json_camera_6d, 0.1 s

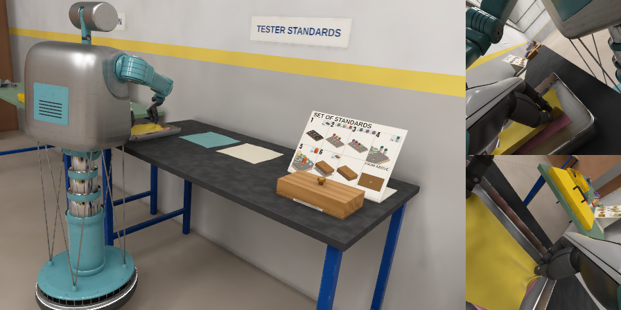R -459 -196 2168, 16 95 28, -81 -3 58, 0, tips 16 41 125, 17 55 125, 2 47 125. L -573 -157 2009, 9 98 18, -82 -3 58, 0, tips 15 -37 125, 22 -49 125, 2 -48 126. Base. Camera 548, 8 -95 -30
{"right": {"position": [-0.459, -0.196, 2.168], "rotation": [-0.560, 0.317, -0.766, -0.813, -0.034, 0.581], "gripper": 0.000, "thumb": [0.016, 0.041, 0.125], "index": [0.017, 0.055, 0.125], "middle": [0.002, 0.047, 0.125]}, "left": {"position": [-0.573, -0.157, 2.009], "rotation": [-0.572, 0.199, -0.796, -0.815, -0.035, 0.578], "gripper": 0.000, "thumb": [0.015, -0.037, 0.125], "index": [0.022, -0.049, 0.125], "middle": [0.002, -0.048, 0.126]}, "base": [0.000, 0.000, 0.000]}

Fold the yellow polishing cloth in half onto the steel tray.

{"right": {"position": [-0.459, -0.195, 2.169], "rotation": [-0.560, 0.318, -0.765, -0.813, -0.034, 0.581], "gripper": 0.000, "thumb": [0.018, 0.067, 0.113], "index": [0.019, 0.038, 0.118], "middle": [0.005, 0.040, 0.120]}, "left": {"position": [-0.574, -0.156, 2.010], "rotation": [-0.572, 0.198, -0.796, -0.816, -0.035, 0.577], "gripper": 0.001, "thumb": [0.018, -0.065, 0.113], "index": [0.019, -0.032, 0.117], "middle": [0.005, -0.040, 0.121]}, "base": [0.000, 0.000, 0.000]}
